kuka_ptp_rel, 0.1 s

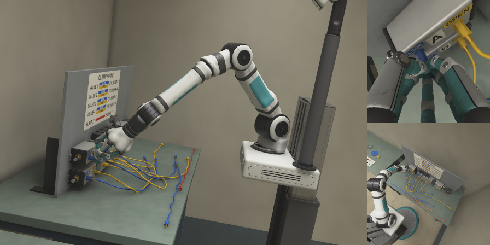R joints -34 37 96 121 -26 85, 690 312 134, 64 -3 -77, -77 1 -64, 0, tips 0 -9 138, 9 -6 147, 7 3 149, -6 4 150, -9 -5 146. Torso joints 702. Base. Camera 286 1620 565, 9 -98 -19, -98 -12 15

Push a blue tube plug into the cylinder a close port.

PTP_REL {A1 0.04, A2 -0.12, A3 0.10, A4 0.05, A5 0.02, A6 -0.08}
GRIP(47.9)
SET_ring({ring_x 1.0, ring_y -1.2, ring_z -1.6})
SET_little({little_x 1.3, little_y -0.5, little_z -1.0})
